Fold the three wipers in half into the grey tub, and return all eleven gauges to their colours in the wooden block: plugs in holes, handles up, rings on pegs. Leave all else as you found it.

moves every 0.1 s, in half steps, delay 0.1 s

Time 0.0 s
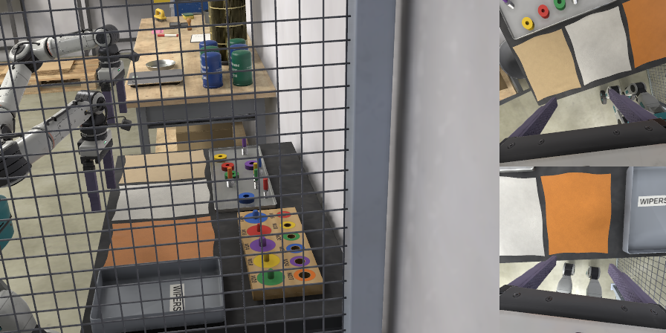C523 R392691640500600500491500400128e360635573 L385671744500600500491500400128e315621763

hold
R500494500 L500494500
R500482500e500482500 L500482500e500482500
R500464500e500464500 L500466500e500464500
R500452500e500456500 L500454500e500454500
R500448500e498454501 L500448500e501454497
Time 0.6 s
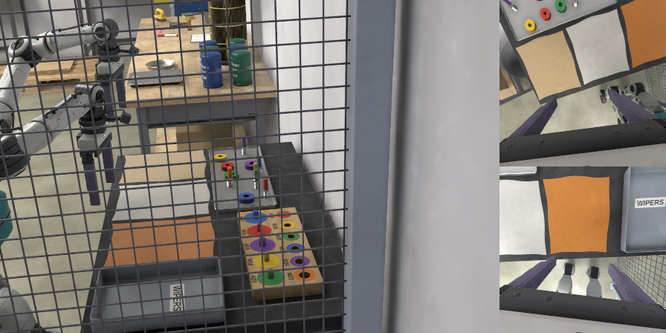C523 R392684640500600500491500400128e359629574 L385664744500600500491500400128e315615763

R500456500e498456501 L500454500e501458497
R500464500e500462500 L500462500e500462500
R500466500e502464499 L500466500e499464503
R500476500e503468498 L500476500e499468506
hold
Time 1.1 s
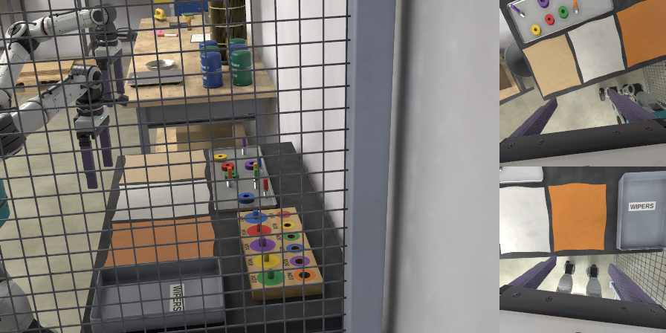C523 R392673640500600500491500400128e360618574 L385653744500600500491500400128e315604763

hold
hold
hold
hold
B500500502
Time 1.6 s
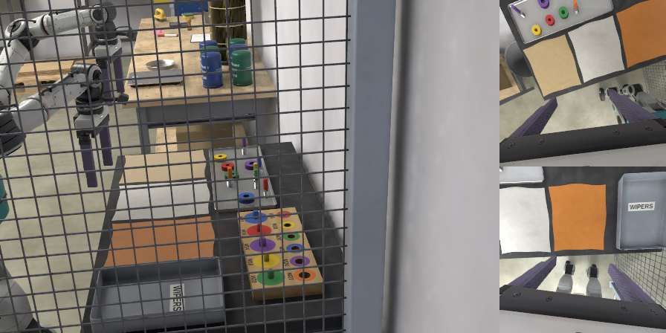C523 R392674640500600500491500400128e360618573 L385653744500600500491500400128e315604763

B500500509
B500500521
L498500501 B500500535
R499500503 B500500546
L498500504 B500500555
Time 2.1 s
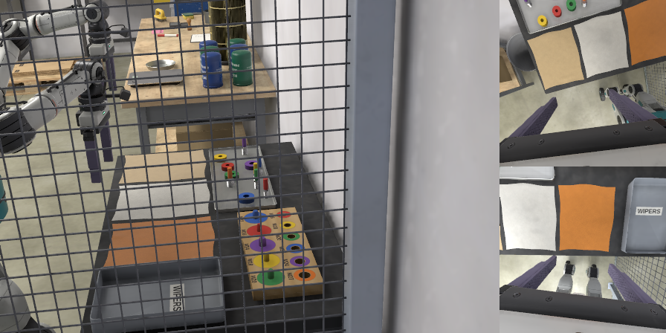C523 R392674651500600500501500400128e366618582 L375653754500600500500500400128e302604766

B500500563
L498500501 B500500570
R498498501 B500500573
B500500574
B500500574
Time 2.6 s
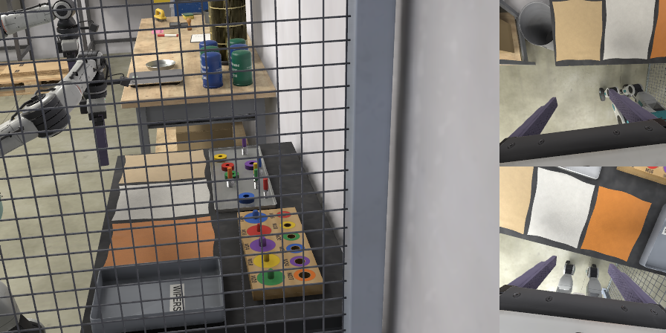C523 R385674680500600500527500404128e379618606 L342653774500600500527500404128e269604767

R500500500 B500500571
B500500565
B500500558
B500500549
B500500539
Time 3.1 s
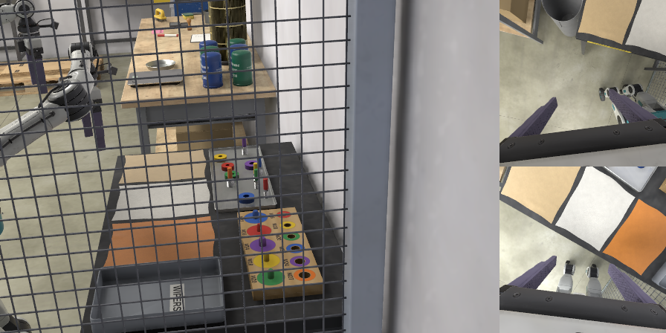C523 R373674704500600500549500413128e385618630 L309653785501600500549500413128e239604760

R502500499 L502500499 B500500527
B500500514
R503500498 L504500499 B503500504
B513500501
L503500501 B527500503
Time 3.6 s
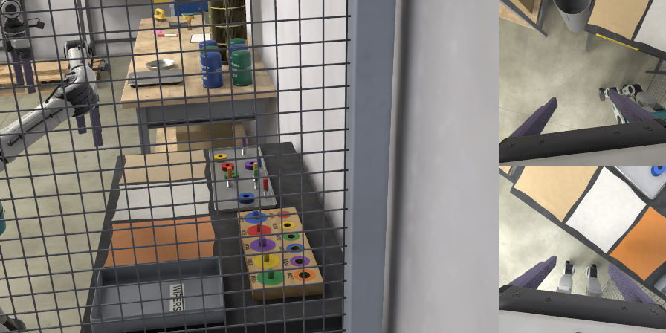C523 R372673709501600500554500416128e387618637 L303653787501600500554500416128e236604759

B540500506
B550500508
B557501508
B560501508
B559500508
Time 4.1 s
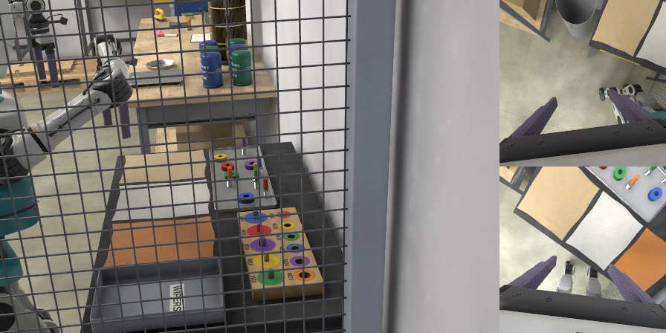C523 R391673725500600500556500417128e405618650 L320653801500600500555500417128e251604769

B554500508
B546500507
B535500505
B522500503
B509501501
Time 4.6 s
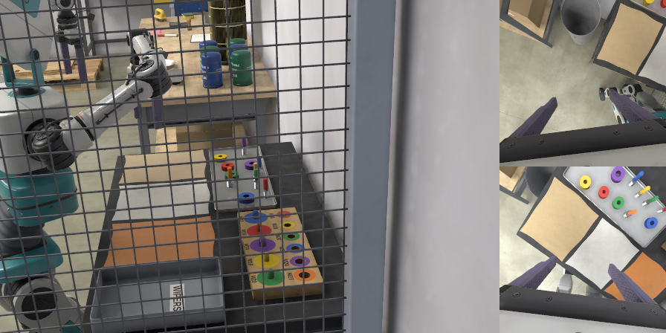C523 R411674742500600500558500418128e428618669 L338654816500600500558500418128e271604783

hold
hold
hold
hold
hold
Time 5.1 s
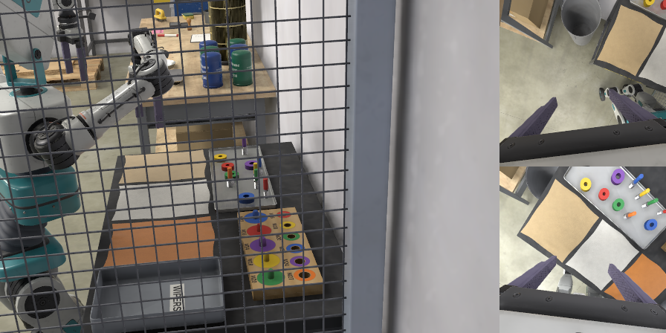C523 R411674742500600500558500418128e430618670 L338653816500600500558500418128e272604785

hold
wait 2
L498496501501500497500
L495492503501500494500
L492488505500500493500
L491484508501498490500
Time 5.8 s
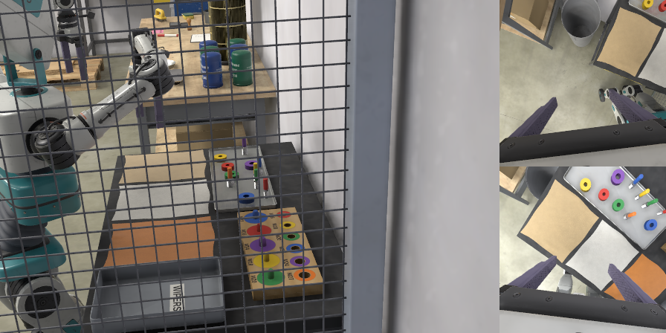C523 R411674742500600500558500418128e430618670 L337652817503600501558499418128e270605785

L489480509501498487500
L488478510500500486500
L483476511501500483500
L482474512502500482500
L482472512501500480500
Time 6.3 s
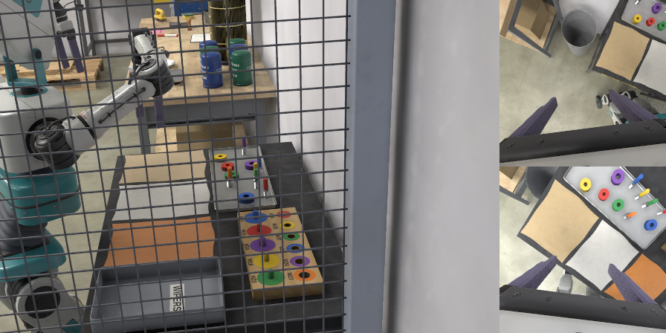C523 R411674742500600500558500418128e430618670 L334647819515599501558492419128e264610785

L482472512500500478500e471534500
L482472512501502476500e471540500
L483472511501504473500e474548505
L485472510500506471500e478554507
L488474510500508471500e485556510
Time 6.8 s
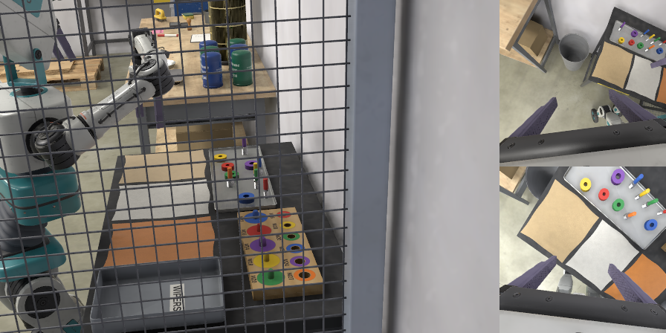C523 R411673742500600500558500418128e430618670 L329638823540591501552478417128e255625786

L493478507503512472500e492558513
L502482503505522471500e502560518
L514488500508534468500e514562524
L530496495514546467500e525562531
L547496488520556465500e537558531
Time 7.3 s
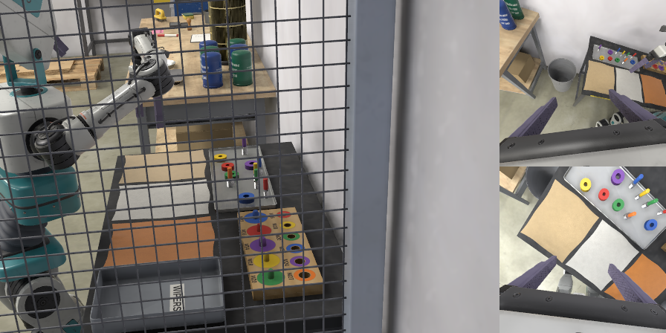C523 R411673742500600500558500418128e430618670 L330633824565575493524470408128e257642792

Re500500500 L559492480526562464500e548550533
L568484472530566461500e562542536
L574472463536566460500e572532537
L580462457539566458500e580518534
L587462450541564461500e590506532
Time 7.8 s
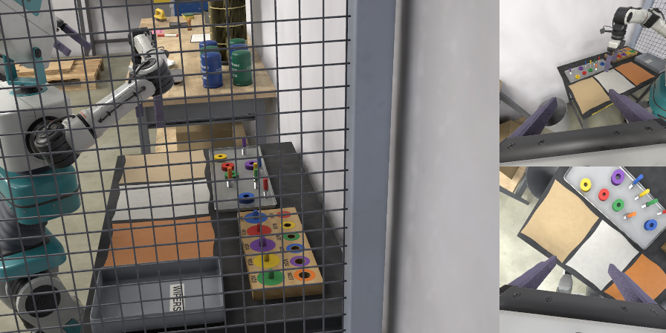C523 R411674742500600500558500418128e430617670 L345629818577556469465496406128e270651800

L604482451540558469500e594496527
L619524463531546489500e589490518
L622566478523530509500e584492512
L614592487519518521500e575496505
L602604488519514526500e566492502
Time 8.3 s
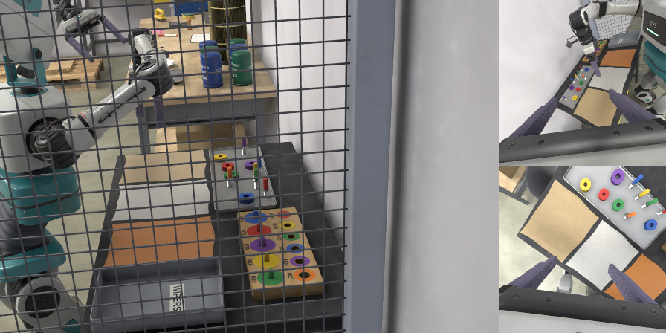C523 R411674742500600500558500418128e430618670 L378634806563559449425529441128e300650806

L588604485522514526500e564490499
L576600484525514527500e562490495
Re501498497 L563596487526514526500e558488493
L553590489528514525500e553486489
L543584493529514522500e553486489
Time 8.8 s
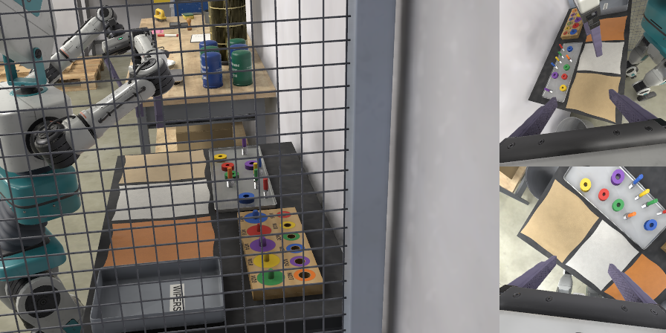C523 R411674742500600500558500418128e430617670 L400662802537583458411520460128e318646804

L536574496529514522500e546484486
L526566500528514520500e546484486
L521556503528514517500e539486486
L516548506527514516500e534484487
L513538508524512515500e529486486
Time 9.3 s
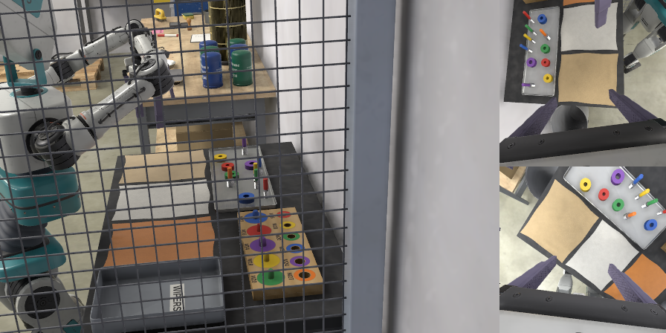C523 R411674742500600500558500418128e430617670 L407679801517596476404511476128e328643801

L509532511523510513500e527490487
L508526512519510511500e526490488
L505520511515508509500e522490490
L504514509514506507500e516492492
L503510508511504505500e513494494
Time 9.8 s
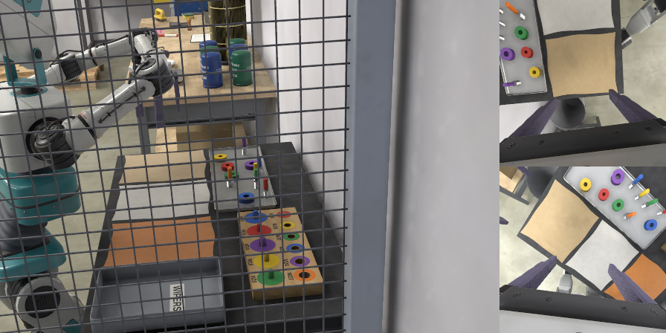C523 R411674742500600500558500418128e430617670 L410688804502600495401502488128e337639797

L501506504507504503500e508496497
hold
hold
hold
hold
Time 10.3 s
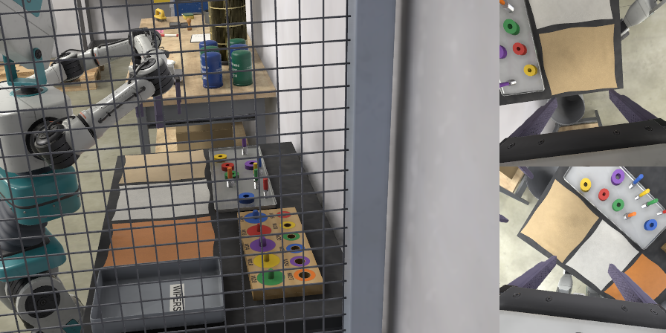C523 R411674742500600500558500418128e430617670 L410689805500600500400500490128e337639797

R501504502500498500500 L500504500
R501506504500496500493 L500506500500500500493
R500512507500492500500 L500510500
R502520511500488500485 L500516500500500500485
R504528514500484500500 L500522500
R504534517500480500482 L502526499500500500489
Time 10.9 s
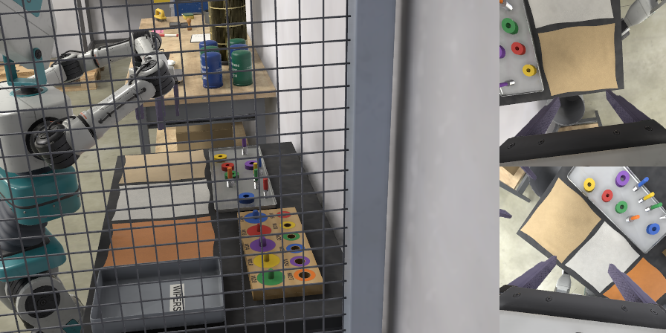C523 R411676744500600500563500422120e430619672 L410691805500600500400500490113e337640797

R504542521500474500500 L501532497
R504546524500470500488 L499536498501500502489
R504548521502470499500 L500538500
R503550519502470499489 L502538499500500500488
R505550518500470500500 L501538497
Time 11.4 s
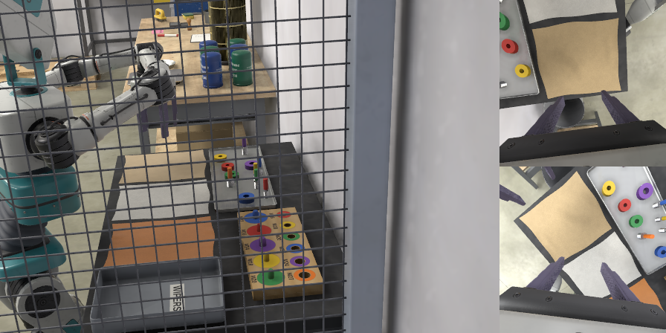C523 R412688749500600500580500440090e429626676 L410700804499600500400500490091e337645798

R505550518500470500489 L499536498500500500489
R504550517500470500500 L500536500
R503548515502472499488 L500536500499500498489
R502548513502472499500e497522509 L502536499e495510503
R500550512500470500494e496522508 L499534498500500500493
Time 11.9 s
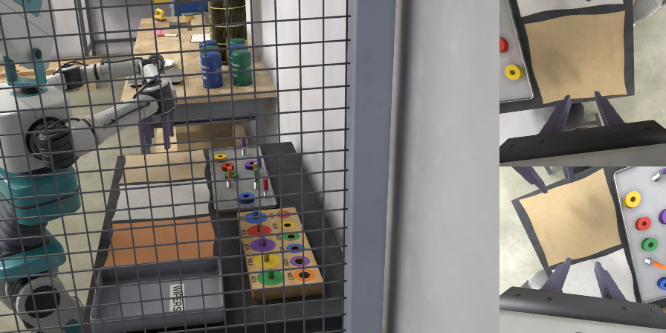C523 R414703754500600500595500467056e428636681 L410711804500600500400500490057e335650798

R502550511500470500500e495524511 L499532498
R504550509500470500500 L502536499
R503548508500470500500 L500534500
R502546506503472501500 L500532500
R501542504502476499500 L500528500
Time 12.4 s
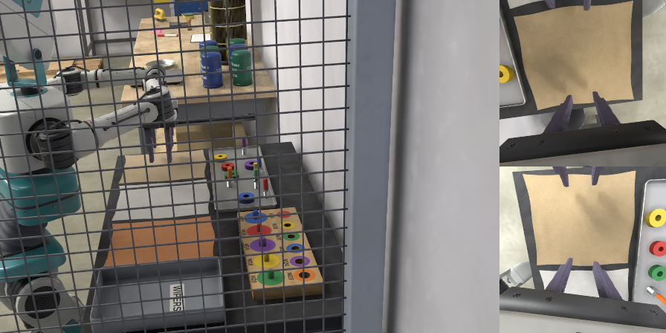C523 R414715757500600499600500493050e427642683 L410720804500600500400500490050e336653798

R501538502500480500500 L499526498
R501532502500486500500 L500520500
R501526502 L500516500
R498522501500498500500 L500514500
R500516500 L500512500
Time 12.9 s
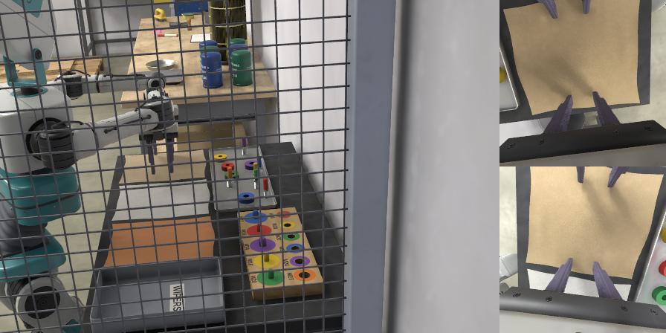C523 R414725757500600500600500509050e427648684 L410726804500600500400500490050e335656798

R500512500 L500508500
hold
R500502500
L501500502
hold
hold
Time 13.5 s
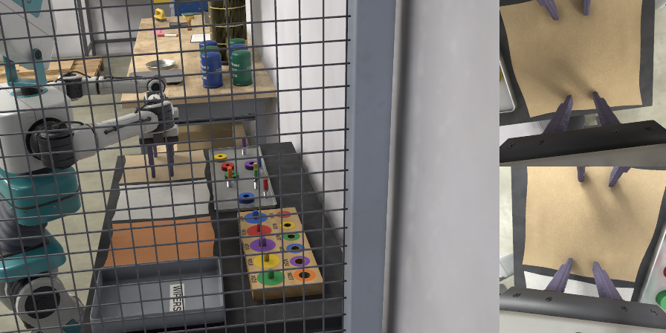C523 R414728757500600500600500510050e427650684 L410728804500600500400500490050e335657798

R500502500 L500502500
R500504500 L500504500
R500506500 L500506500
R500506500502500499500 L500506500
R500506500 L499506498
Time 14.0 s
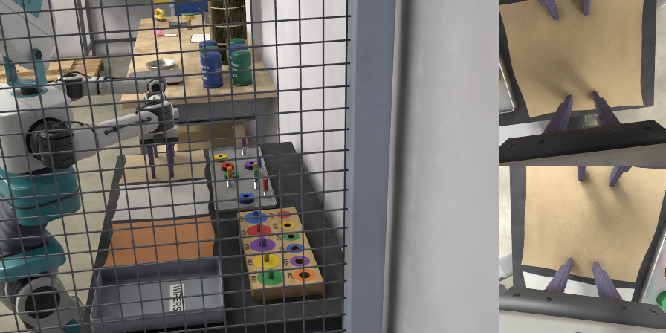C523 R414729757500600500600500510050e427650684 L410729804500600500400500490050e336658798

R500508500 L499506498500498500500
hold
hold
R500508500500500500495 L499506498500500500495
hold
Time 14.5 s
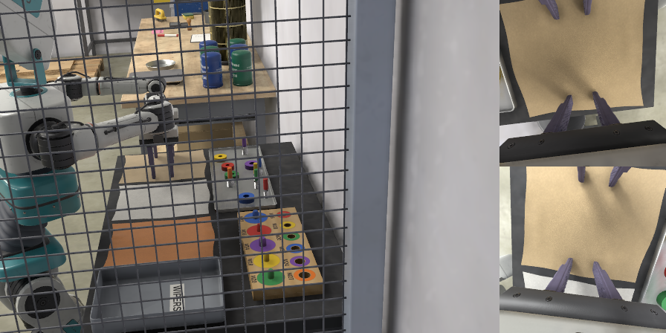C523 R414729757500600500600500510050e427650684 L410729804500600501401500490050e335658798

R500508500500500500495
hold
hold
L500506500
R501508502500500500494 L500506500498500501494
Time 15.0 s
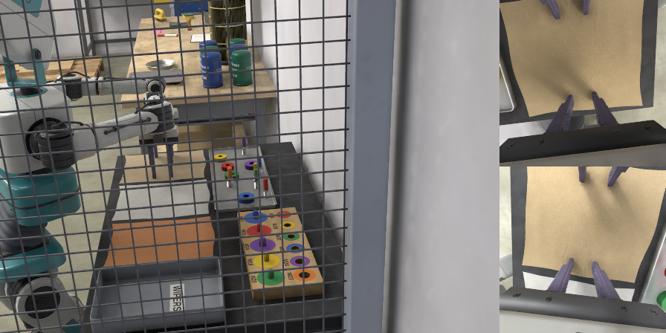C523 R414729757500600500600500510046e427650684 L410729804500600501401500489045e335658798

hold
R500508500500500500493
hold
hold
R502508499500500500495 L500506500500502500495
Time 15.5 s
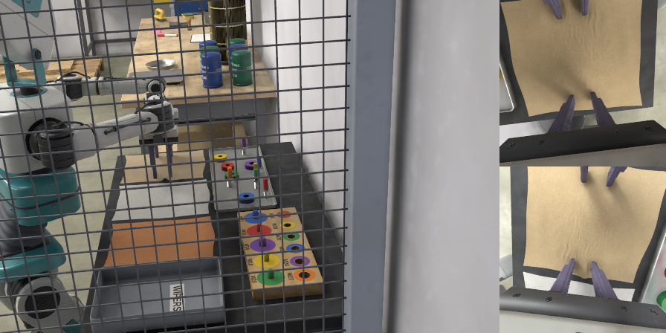C523 R414729757500600500600500510040e427650684 L410729804500600500401500489040e335658798

hold
hold
R503508501500500500494 L500506500500500500495
hold
hold
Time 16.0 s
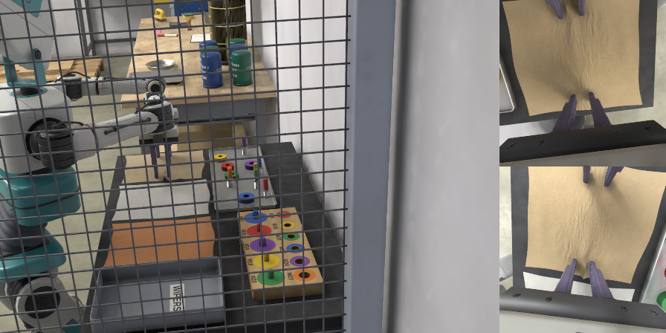C523 R414729757500600500600500510031e427650684 L410729804500600501401500490030e335658798

R502508499500500500494 L500506500498500501494
hold
hold
R500508500500500500494 L500506500500500500495
hold
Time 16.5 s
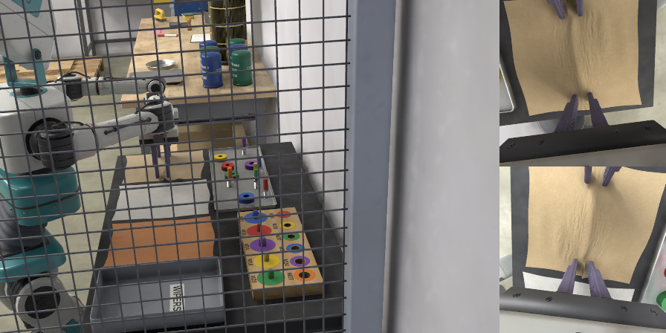C523 R414729757500600501600500510020e427650684 L410729804500600500401500490020e335658798

hold
R500508500500500500495 L500506500500500500494
hold
hold
R502508499498500501492 L500506500498500501493
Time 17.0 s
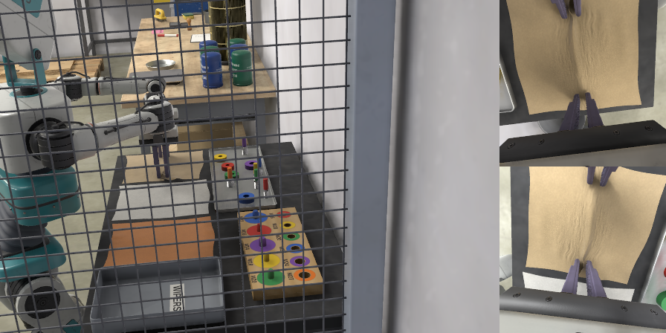C523 R414729757500600501600499510016e427650684 L410729804500600501401500490015e335658798

R502508499498500501492 L500506500498500501493
L500506500500500500495
hold
hold
hold
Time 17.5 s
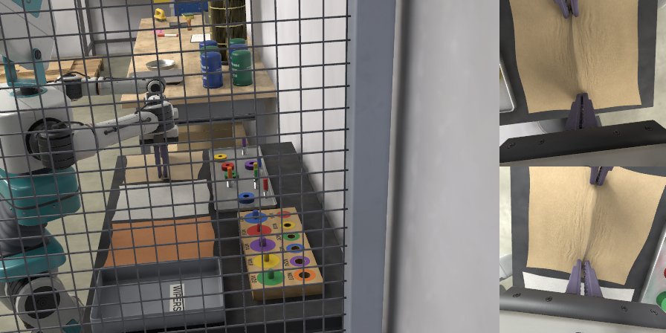C523 R414729757500600500599500510007e427651684 L410729804500600501401500490000e335658798

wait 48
R500504500500500500507 L500504500
R500502500500500500523 L500500500500500500524
R500500500 L500498500
R499496498500500500540 L500496500500500500540
R497494499500500500534 L500492500500500500540
R494492499500500500534 L502492499500500500540
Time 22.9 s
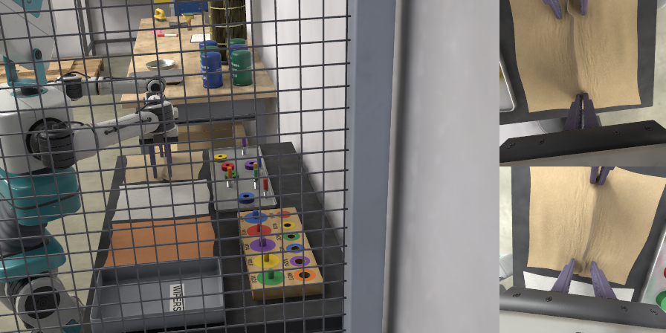C523 R414728757500600500599500510050e427650684 L410728804500600501401500490027e335657798

R494494499 L500494500500500500540
R494496499 L500496500500500500526
R493496500 L500496500
R493498500
hold
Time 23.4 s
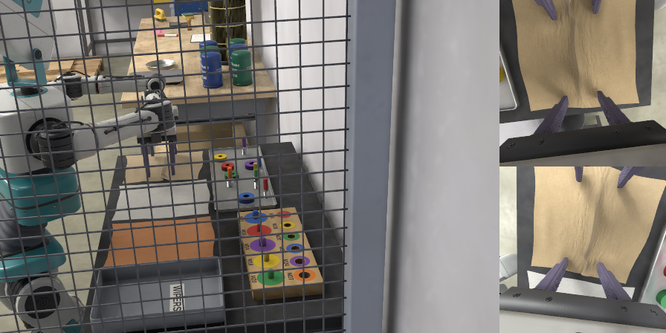C523 R412727757500600500599500510072e427649684 L410727804500600501401500489072e335657798

hold
hold
R500504500500500500480 L500504500
R500508500500500500478e499494503 L500508500
R500510500e498496501 L500510500
R500508500 L500510500
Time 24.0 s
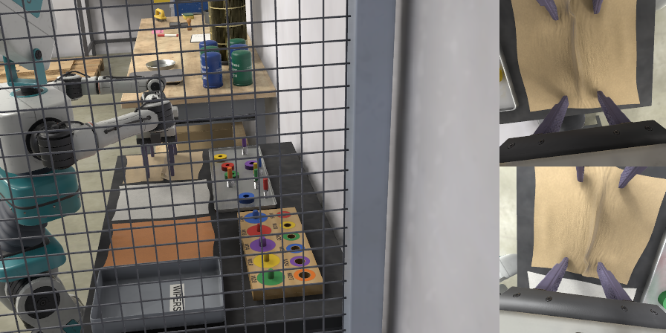C523 R412728757500600500599500510050e427649684 L410728804500600501401500489072e335658798

R499508498 L500508500
R500508500 L500506500
L500506500
R500508500 L500508500
hold
hold
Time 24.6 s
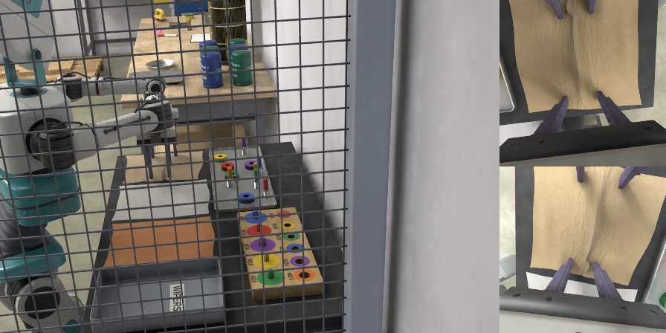C523 R412729757500600501599500510050e427649684 L410729804500600501401500489072e335658798

hold
R500508500500500500497 L500508500498500501495
hold
hold
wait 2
R502508499500500500496 L500508500500500500495
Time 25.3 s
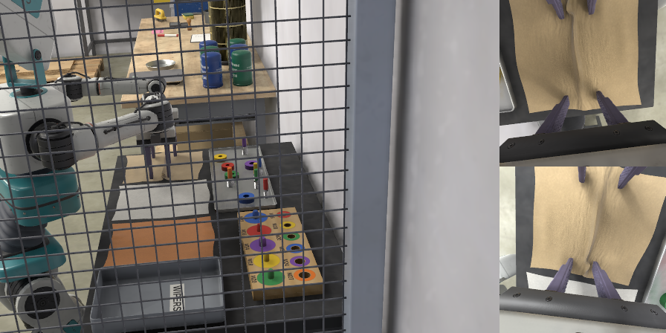C523 R412729757500600501599500510048e427649684 L410729804500600500401500490067e335658798

hold
hold
R502508499500500500496 L498508501498500501494
hold
hold
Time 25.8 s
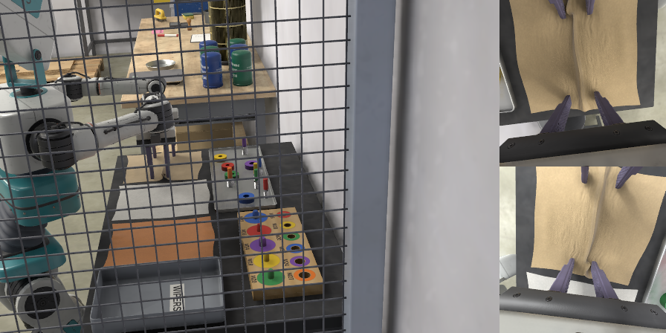C523 R412729757500600501599500510042e427649684 L410729804500600500401500490058e335658798

R502508499500500500496 L498508501500500500495
hold
hold
R503508501497500499496 L500508500500500500495
hold
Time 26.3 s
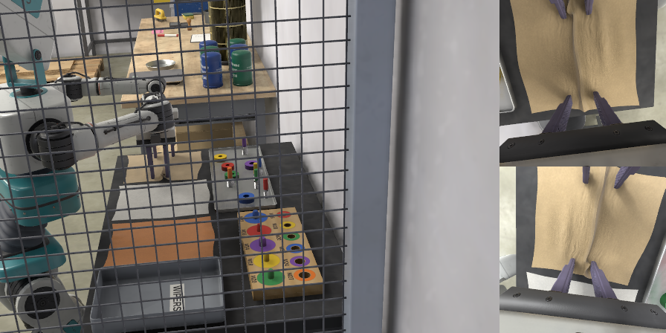C523 R412729757500600501599500510035e426650684 L410729803500600500401500490049e335658798

R502508499500500500500
hold
R500508500500500500497 L500508500498500501494
hold
hold
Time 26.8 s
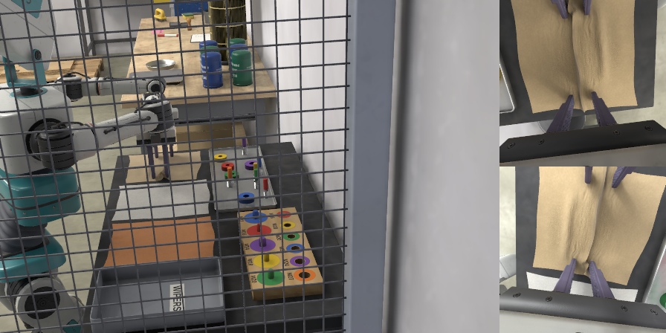C523 R412729757500600500599500510033e427650684 L410729803500600500400500490043e335658798

hold
hold
R503508501500500500496 L498508501500500500495
hold
hold
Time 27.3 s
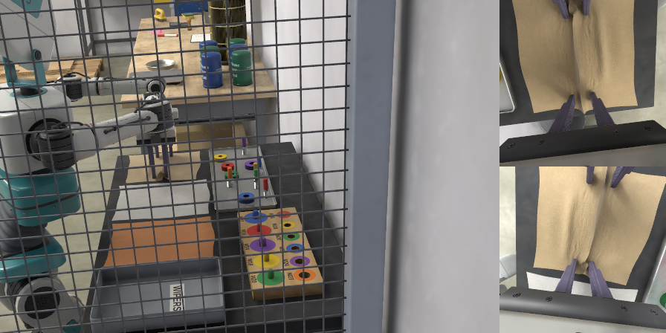C523 R412729757500600500599500510030e427650684 L410729803501600501400501490038e335658798

hold
R502508499500500500496 L498508501498500501495
hold
hold
hold
R500508500500500500496 L500508500500498500494
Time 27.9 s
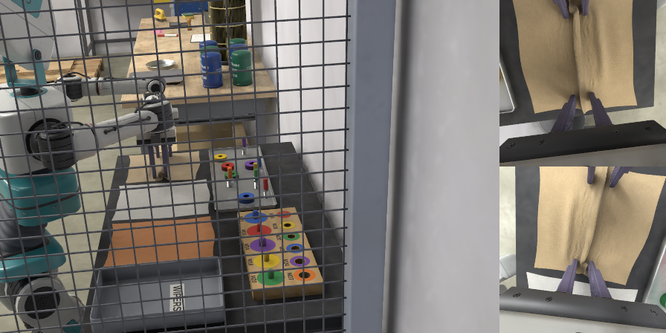C523 R412729757500600501599500510027e427650684 L410729803500600500400500490034e335658798

hold
hold
hold
R503508501500500500496 L500508500500500500495
hold
hold
